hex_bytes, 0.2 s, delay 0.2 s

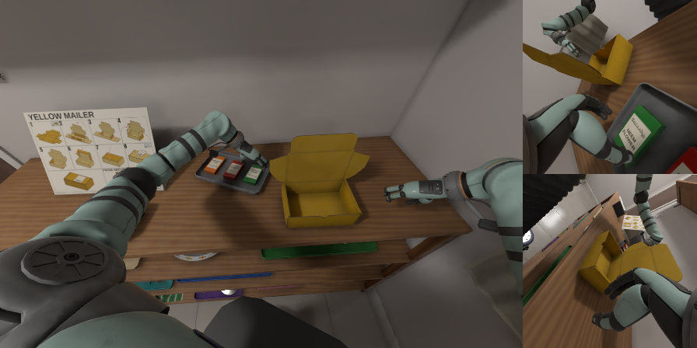R 368 441 302, 8 94 34, -95 -2 30, 35, tips 13 16 104, 17 63 106, 3 63 105. L -44 496 509, 9 97 22, -93 0 37, 65, tips 12 -1 105, 18 -78 105, 4 -78 105. Base. Head 24 43. Camera 1420, -2 73 68, 100 3 0

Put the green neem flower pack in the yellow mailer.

80080080080080080091280080080080080080080080080082E8008BA80080080032D800800800800800800800800800800800800800800
